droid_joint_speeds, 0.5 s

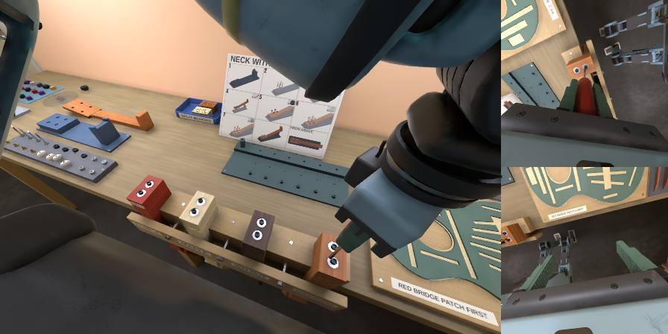R joints 39 114 23 126 132 -102 43, 291 -365 302, 0 0 -100, 0 -100 0, 110. L joints 160 1 -103 104 132 -72 147, 323 -70 213, -1 1 -100, -82 57 1, 26. Torso joints 404. Base. Head 20 48. Camera 189 27 447, 63 23 -74, 34 -94 0

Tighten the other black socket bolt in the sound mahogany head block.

[0.00, 0.00, 0.00, 0.00, 0.00, 0.00, 0.00, 0.00, -0.33, 0.04, 0.28, 0.00, -0.32, -0.28, -0.56, 1.00, 0.001, 0.000, 0.000, 0.000, 0.00, 0.00]
